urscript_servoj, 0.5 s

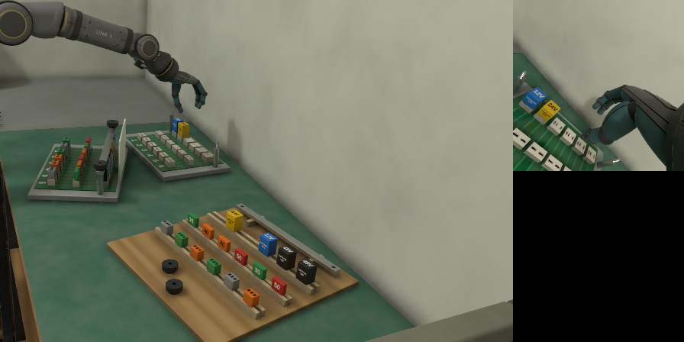R joints -13 51 -4 57 -4 25 10, 719 122 140, 20 1 -98, 98 8 20, 37, tips 13 14 104, 20 64 105, 6 64 105. Torso joints 502. Base. Camera 186 -1225 590, 45 80 -39, 89 -45 11
servoj([-0.2267, 0.8817, -0.0784, 0.9949, -0.0748, 0.4280, 0.1726])
rq_move(138)
set_thumb([0.013, 0.014, 0.104])
set_index([0.020, 0.064, 0.105])
set_middle([0.006, 0.064, 0.105])
set_torso([0.502])
set_base([0.000, 0.000, 0.0000])

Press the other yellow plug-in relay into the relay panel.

servoj([0.2383, 0.7567, 0.2593, 1.2091, 0.0367, 0.3901, -0.2983])
rq_move(140)
set_thumb([0.013, 0.015, 0.104])
set_base([0.000, 0.000, 0.0001])
